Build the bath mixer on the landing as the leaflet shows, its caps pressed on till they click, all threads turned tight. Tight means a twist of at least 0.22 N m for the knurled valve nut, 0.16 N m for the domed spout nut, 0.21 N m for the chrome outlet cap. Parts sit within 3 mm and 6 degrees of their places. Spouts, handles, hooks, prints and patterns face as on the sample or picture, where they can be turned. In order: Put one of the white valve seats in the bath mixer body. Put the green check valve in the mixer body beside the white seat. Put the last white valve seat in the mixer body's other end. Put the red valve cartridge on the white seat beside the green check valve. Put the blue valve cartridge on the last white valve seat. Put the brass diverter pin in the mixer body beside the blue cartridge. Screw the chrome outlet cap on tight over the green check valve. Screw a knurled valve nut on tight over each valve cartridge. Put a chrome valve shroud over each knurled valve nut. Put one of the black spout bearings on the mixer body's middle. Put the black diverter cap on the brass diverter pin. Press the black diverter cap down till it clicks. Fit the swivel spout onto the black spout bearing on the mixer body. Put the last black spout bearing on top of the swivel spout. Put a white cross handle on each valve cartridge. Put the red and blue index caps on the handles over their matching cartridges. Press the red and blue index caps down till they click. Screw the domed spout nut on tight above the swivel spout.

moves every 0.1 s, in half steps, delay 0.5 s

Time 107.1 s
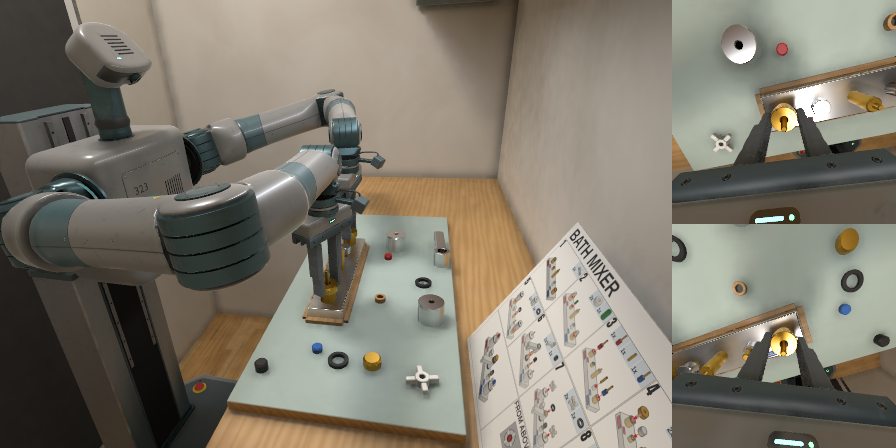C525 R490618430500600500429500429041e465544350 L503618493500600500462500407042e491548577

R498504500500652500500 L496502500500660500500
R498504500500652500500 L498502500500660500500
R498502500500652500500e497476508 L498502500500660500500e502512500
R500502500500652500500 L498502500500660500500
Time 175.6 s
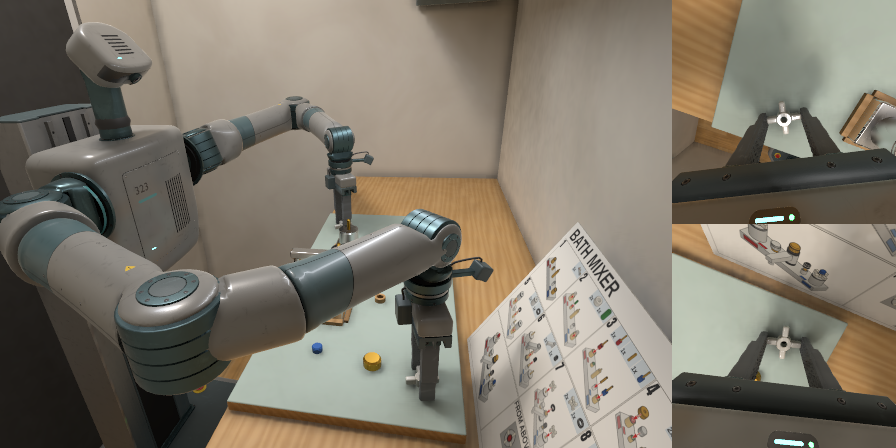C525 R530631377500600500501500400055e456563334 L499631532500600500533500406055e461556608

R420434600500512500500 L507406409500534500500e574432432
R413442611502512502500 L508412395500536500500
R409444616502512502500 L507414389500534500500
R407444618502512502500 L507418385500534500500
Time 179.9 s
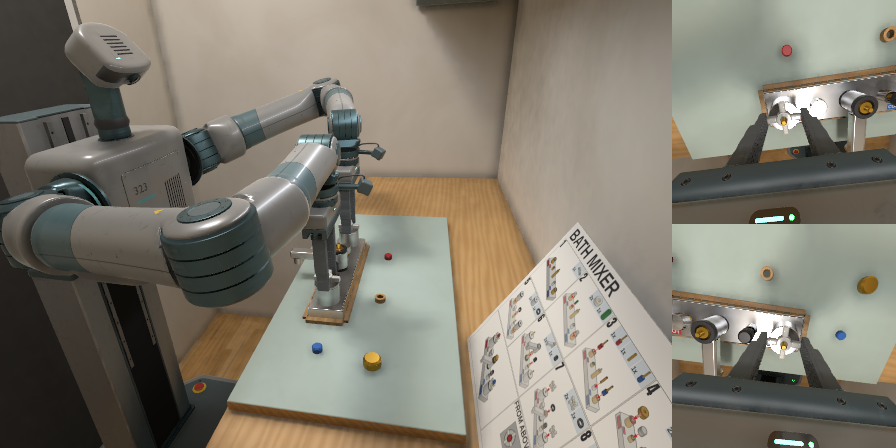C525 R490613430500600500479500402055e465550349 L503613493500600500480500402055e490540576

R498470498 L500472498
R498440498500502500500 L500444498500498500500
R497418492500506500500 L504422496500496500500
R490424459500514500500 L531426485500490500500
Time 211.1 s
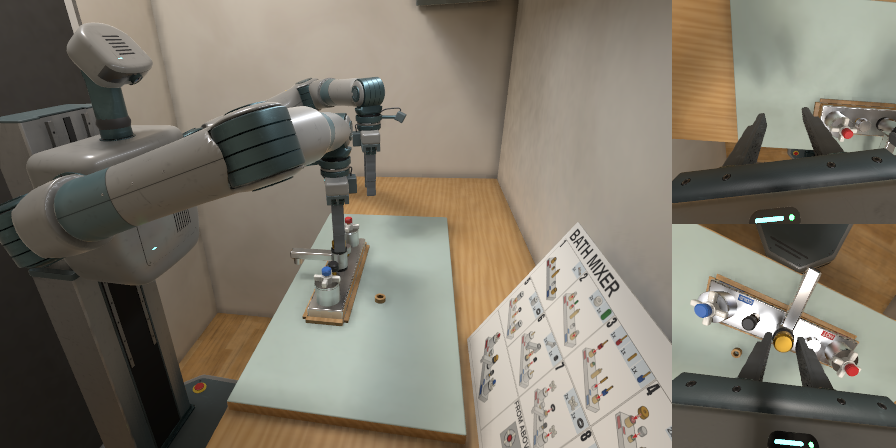C525 R496610462500600500494500600040e473530381 L519599523500600500501500400060e474541595

R498498498500344500500
R498498498500344500500
R498498500500346500500
R498500498500346500500
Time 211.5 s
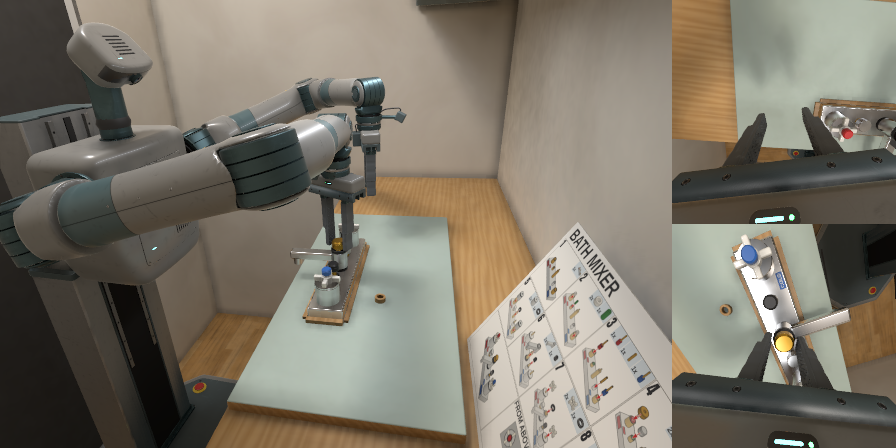C525 R496610462500600500418500557040e475536380 L519599523500600500501500400060e474541595

R498498498500346500500
R496498498500346500500e504520502
R498498498500346500500
R498498498500352500500
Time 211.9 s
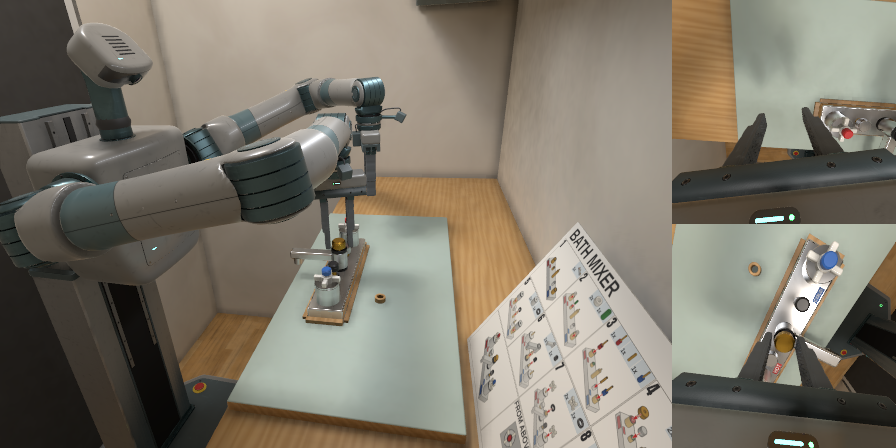C525 R496610462500600500402500479040e475541379 L519599523500600500501500400060e474541595

R498500498500390500500
R498500498500434500500
hold
hold
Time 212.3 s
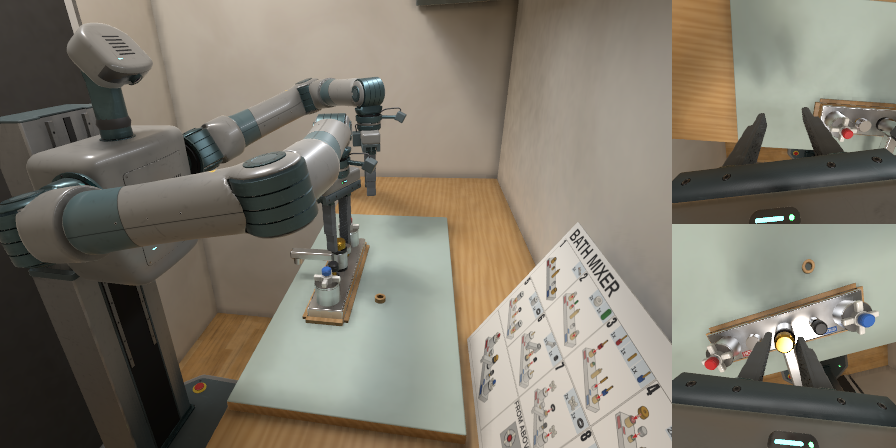C525 R496610462500600500448500414040e476545379 L519599523500600500501500400060e474541595

hold
R498498500500500498483
hold
hold
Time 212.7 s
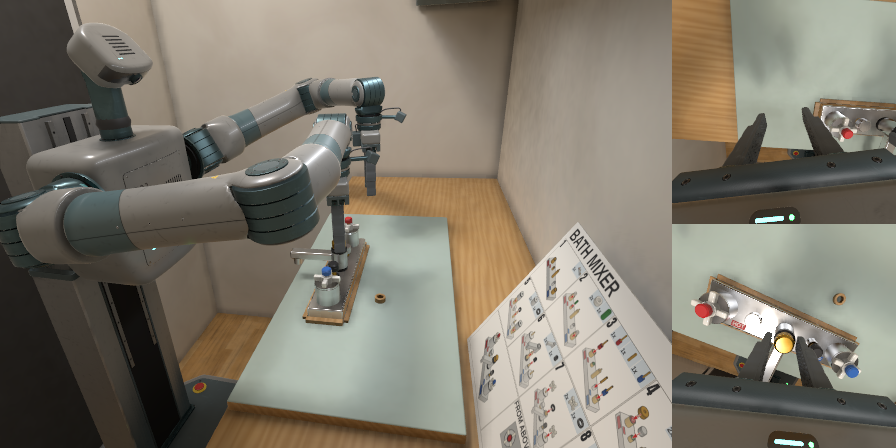C525 R496610462500600500507500400040e477548379 L519599523500600500501500400060e474541595

R496498500500500500500
R496498500500508500500
R496498500500546500500
R496498500500590500500
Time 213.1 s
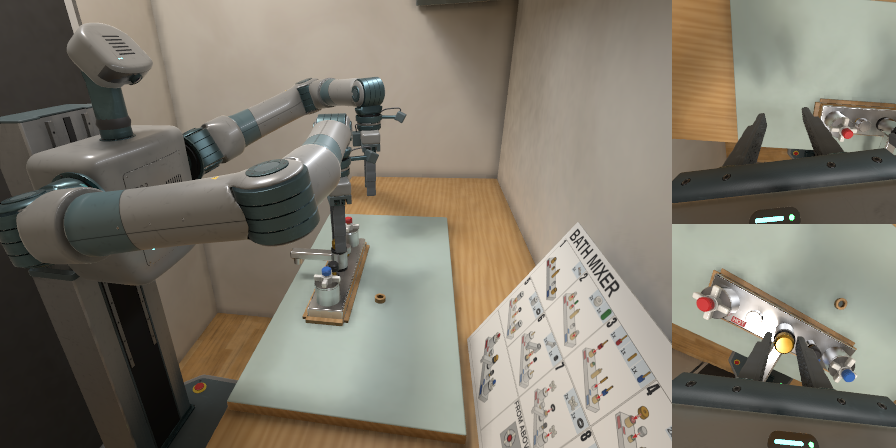C525 R496610462500600500514500401040e477548379 L519599523500600500501500400060e474541595

R496498500500626500500
R496498500500644500500
R496498500500652500500
R496498500500654500500
R496498502500654500500e494470503
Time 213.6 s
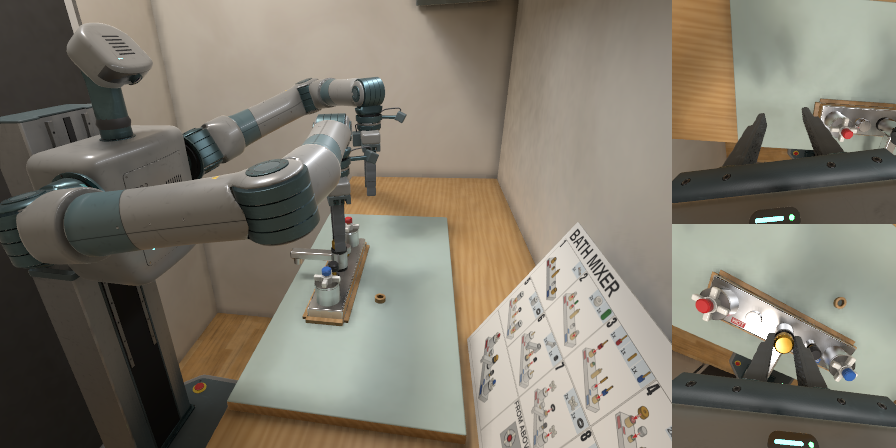C525 R496610462500600500509500400031e477547379 L519599523500600500501500400060e474541595

R498498502500656500500
R498498502500656498500
R498498502500656498500
R498498502502656498500
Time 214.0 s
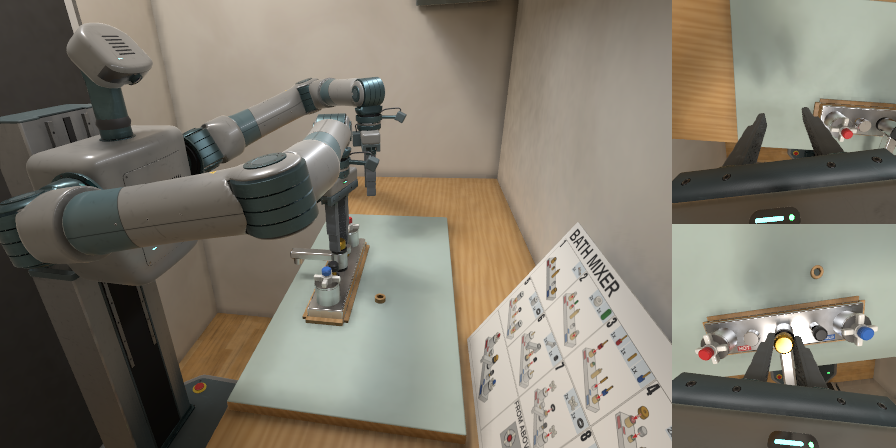C525 R496610462500600500444500417031e476545379 L519599523500600500501500400060e474541595

R498498502502656498500
R498498502502656498500
R500498502502656498500
R500498502502656498500
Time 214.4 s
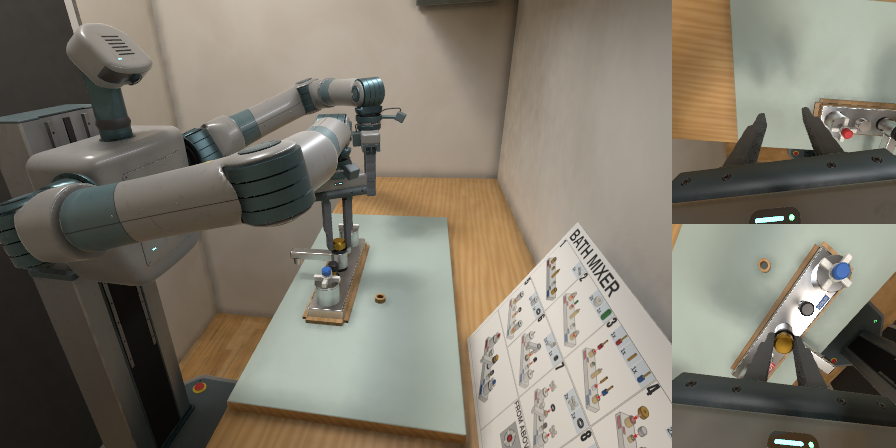C525 R496610461500600499402500483031e475540380 L519599523500600500501500400060e474541595

R500498502500656498500e491462511
R500498502500656498500
R500498502500656498500
R500498500500656498500
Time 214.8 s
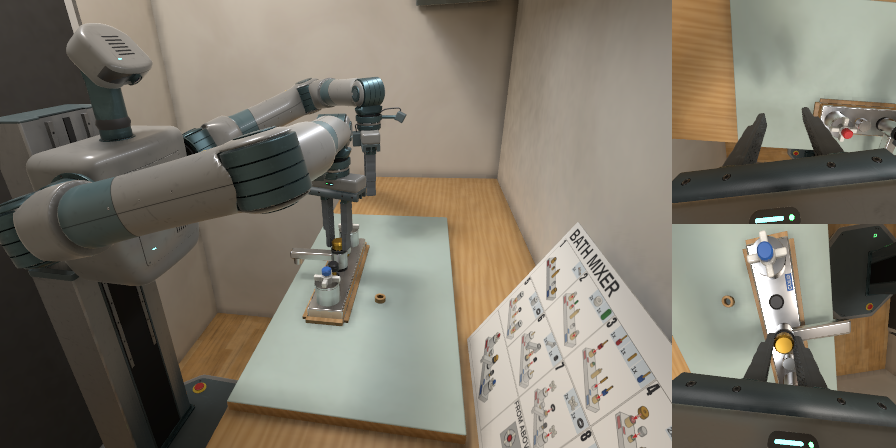C525 R496610461500600499420500559031e474536380 L519599523500600500501500400060e474541595

R500498500500656498500
R500496500500656498500
R500496500500658498500
R500496500498656498500e480446526
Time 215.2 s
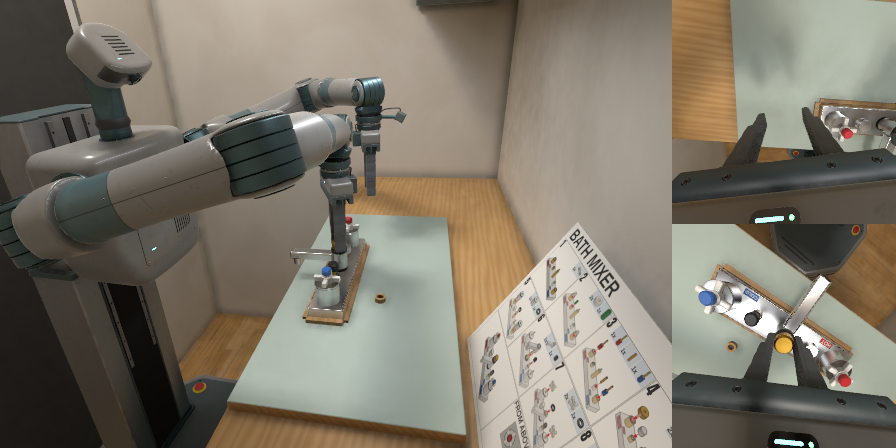C525 R496610462499600500488500599031e473531381 L519599523500600500501500400060e474541595

R500496500498650498500
R500496500498612498500
hold
hold
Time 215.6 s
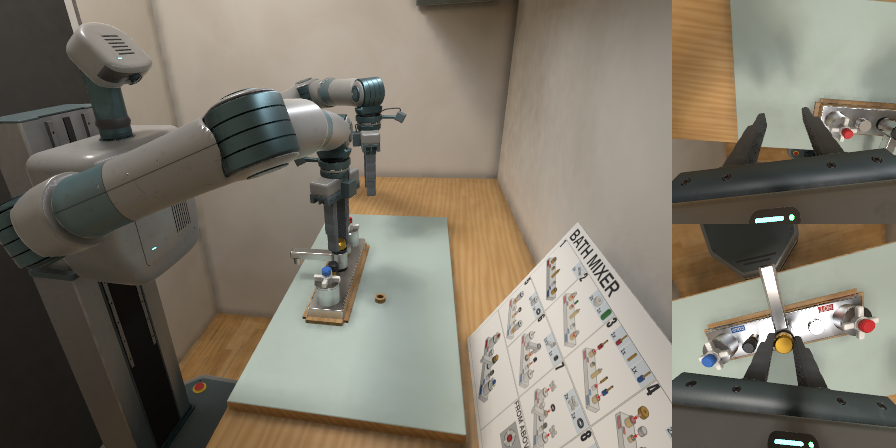C525 R496610462500600500564500577031e471524382 L519599523500600500501500400060e474541595

hold
hold
hold
R498496498500500500510
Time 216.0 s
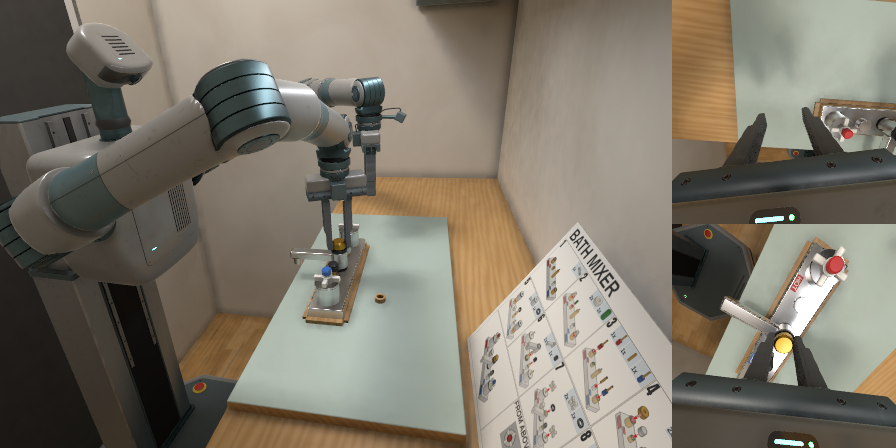C525 R496610462500600500598500518031e468517386 L519599523500600500501500400060e474541595

R498496498500500500509
hold
R498498498
R498498498500492498500
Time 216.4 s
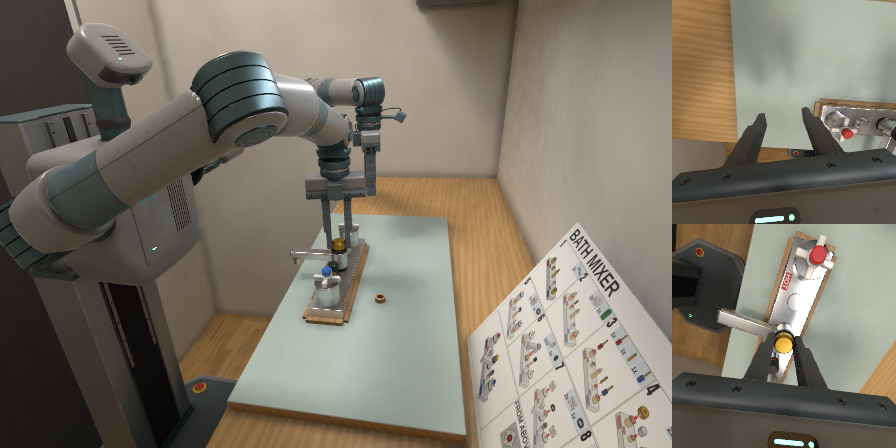C525 R496610462500600499600500498031e468515387 L519599523500600500501500400060e474541595

R498498498500456498500
R498498500500412500500
R498500498500376500500
R498500498500356500500
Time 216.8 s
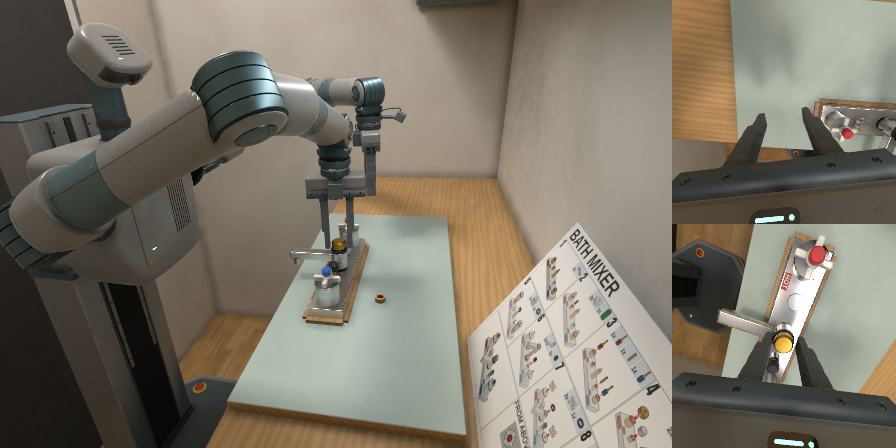C525 R496610462500600499600500498040e468515387 L519599523500600500501500400060e474541595

R498500498500348500500
R498498498500346500500
R498498498500346500500
R498498498500346500500
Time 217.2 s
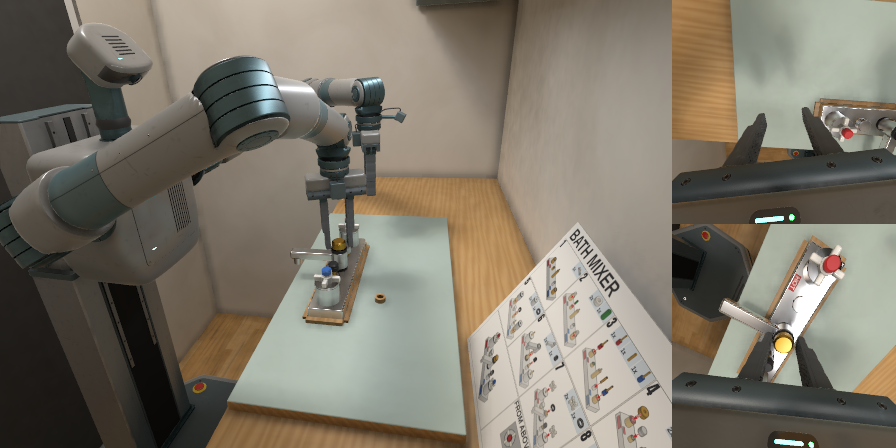C525 R496610462500600499597500523040e468517386 L519599523500600500501500400060e474541595

R496500498500346500500
R498498498500346500500
R498498498500346500500e512538495
R498498498500346500500
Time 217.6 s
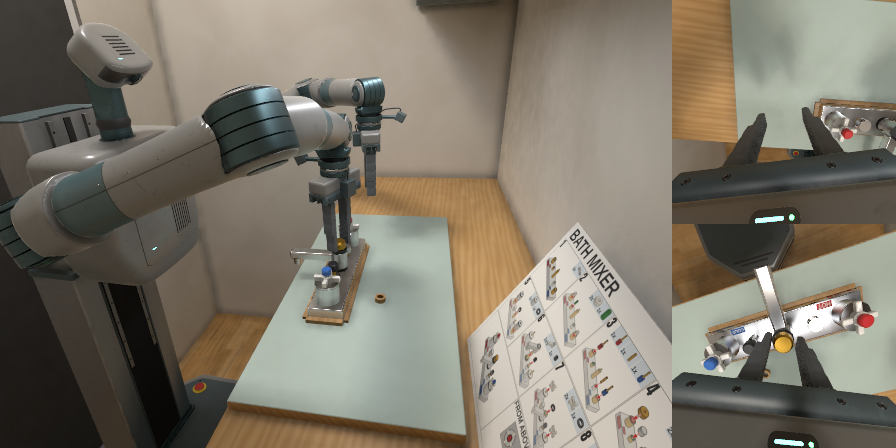C525 R496610462500600500560500580040e471524383 L519599523500600500501500400060e474541595

R498498500500346500500
R498500498500346500500
R498498498500346500500
R498498498500346500500
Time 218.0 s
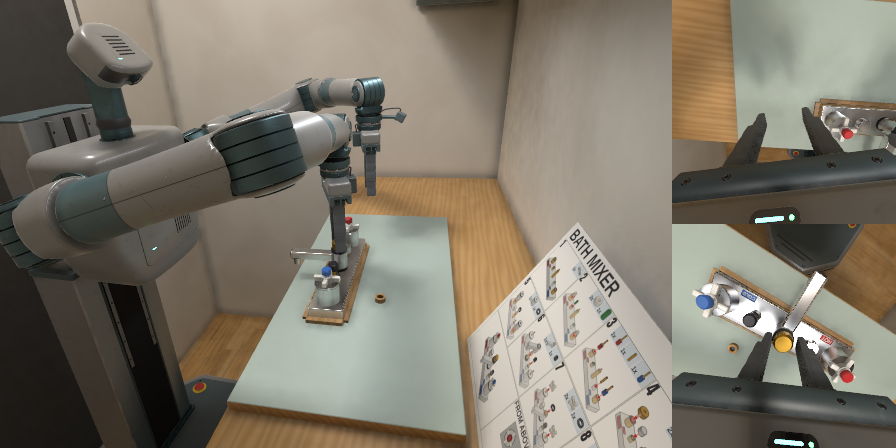C525 R496610462500600500474500596040e473531381 L519599523500600500501500400060e474541595

R498498498500344500500
R496498498500344500500e506526501
R498498498500344500500
R498498498500346498500
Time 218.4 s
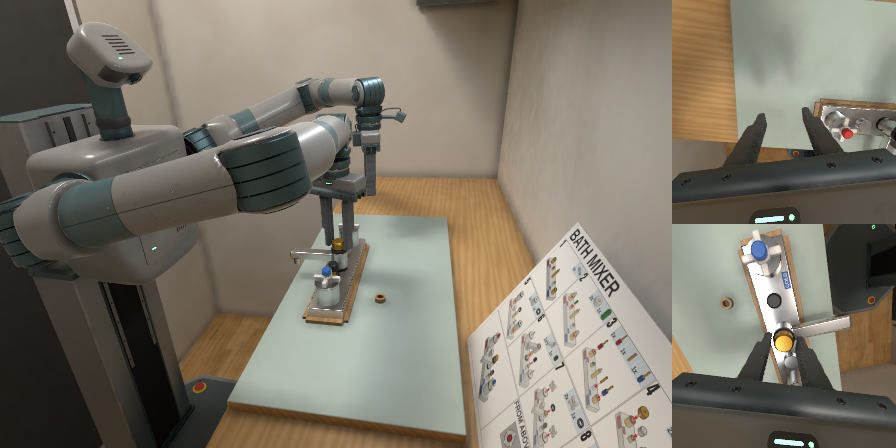C525 R496610462500600500412500547040e475537380 L519599523500600500501500400060e474541595

R498498500500346500500
R496498498498346500500
R498498498498346500500
R498498498500352500500
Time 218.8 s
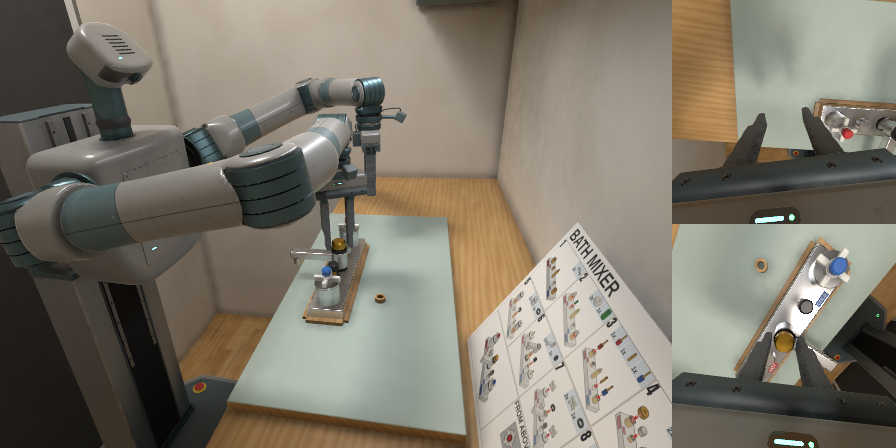C525 R496610462500600500405500468040e476542379 L519599523500600500501500400060e474541595

R498500498500390500500
hold
hold
hold
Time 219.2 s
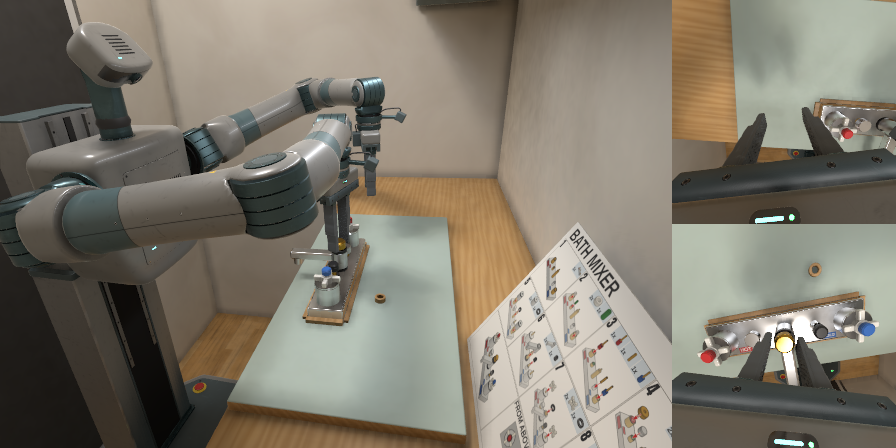C525 R496610462500600500458500409040e476545379 L519599523500600500501500400060e474541595

hold
R498498500500498500483
hold
hold
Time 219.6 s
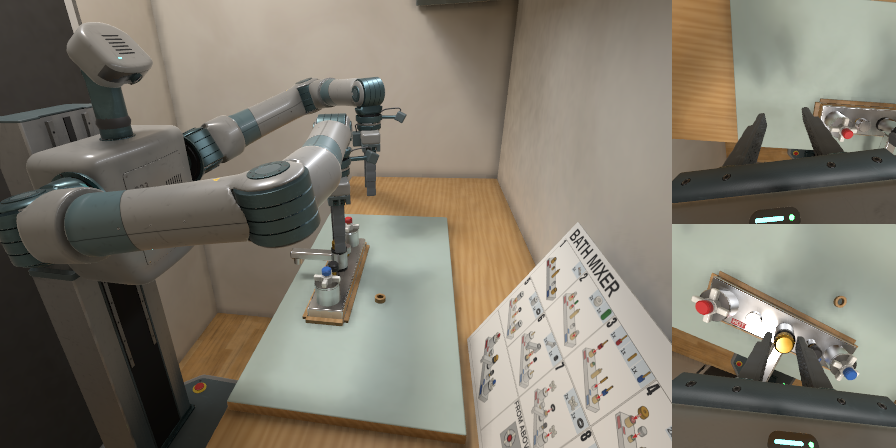C525 R496610462500600500513500401040e477548379 L519599523500600500501500400060e474541595

hold
R496498500500508500500
R496498500500546500490
R496498500500590500500
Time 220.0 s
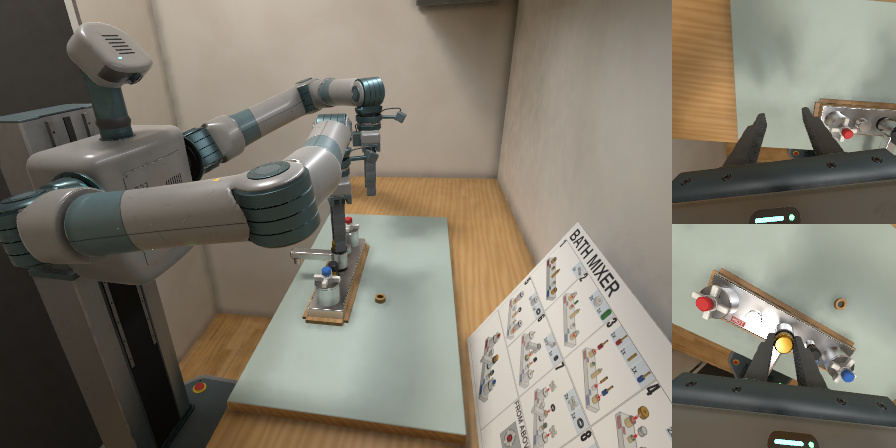C525 R496610462500600500515500401031e477549379 L519599523500600500501500400060e474541595

R496498500502626500500e496478498
R496498500502646498500
R496498500500654498500
R498498500500656498500
R498498502502656500500
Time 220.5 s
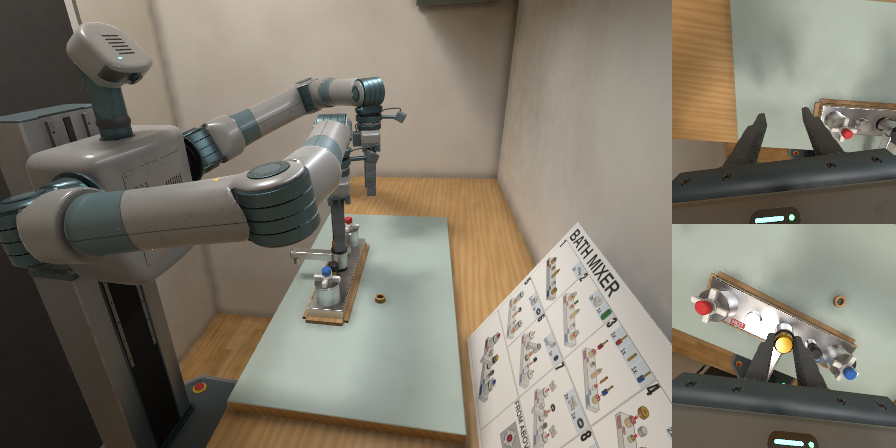C525 R496610462500600500505500400031e477548379 L519599523500600500501500400060e474541595

R498498502502656500500
R498498502502656498500
R498498502502656498500
R498498502502656498500
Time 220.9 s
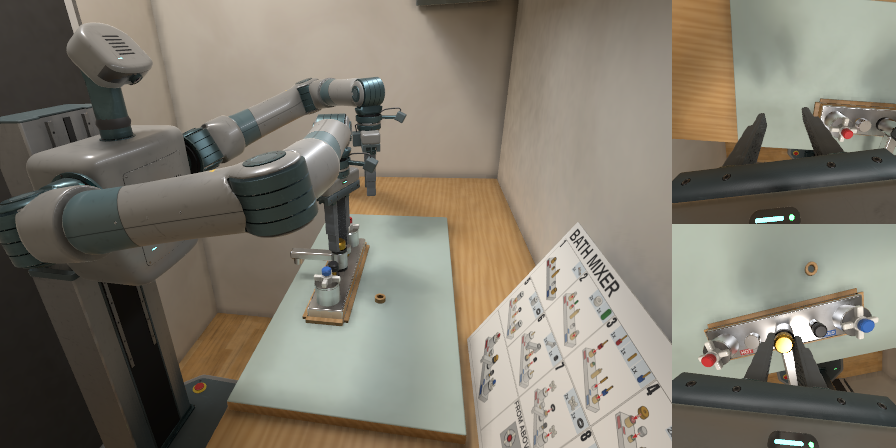C525 R496610461500600499436500423031e476545379 L519599523500600500501500400060e474541595

R498498502502658498500e492466503
R498498502502658498500
R500498502500658498500
R500498502500656498500
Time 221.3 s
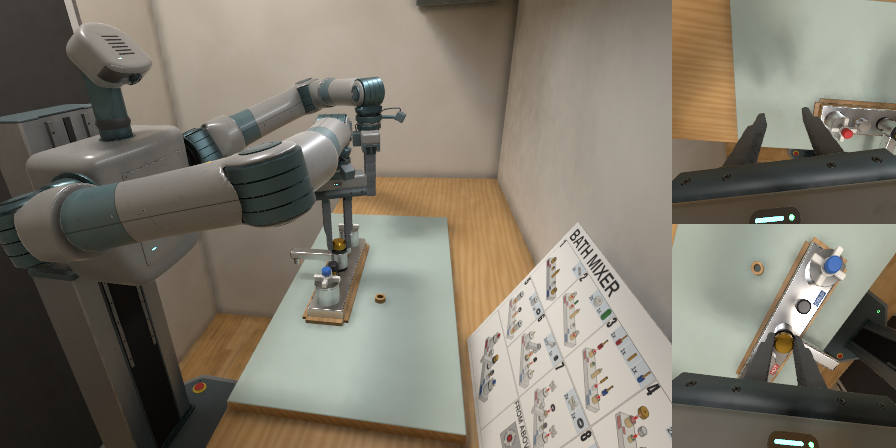C525 R496610461500600499400500493031e476541380 L519599523500600500501500400060e474541595

R500498502500656498500
R500498502500656498500
R500498502500658498500
R500498500500658498500
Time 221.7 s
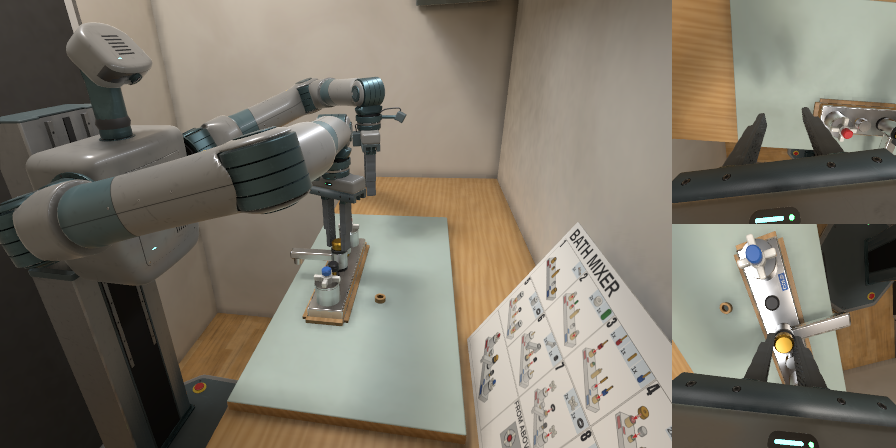C525 R496610461499600500427500568031e475537380 L519599523500600500501500400060e474541595

R500498500500652498500e486452518
R496496500500614500500
R496496502500570500500
hold
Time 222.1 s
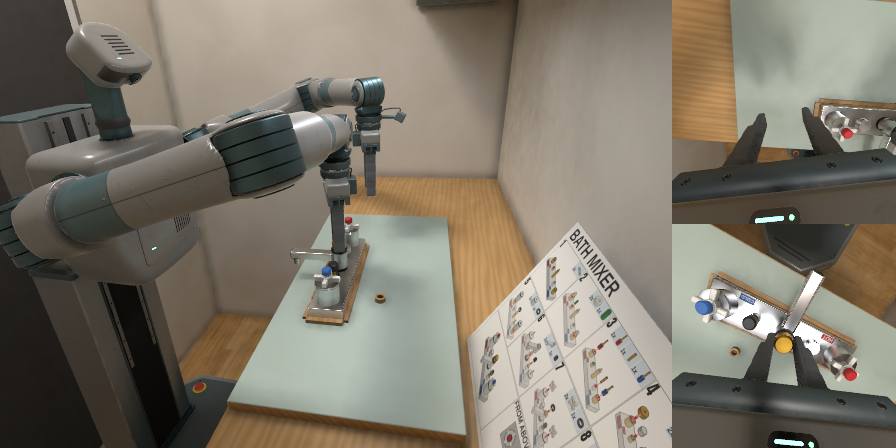C525 R496610462499600500499500600031e473531381 L519599523500600500501500400060e474541595

hold
R500496500
hold
R500496500500502498510
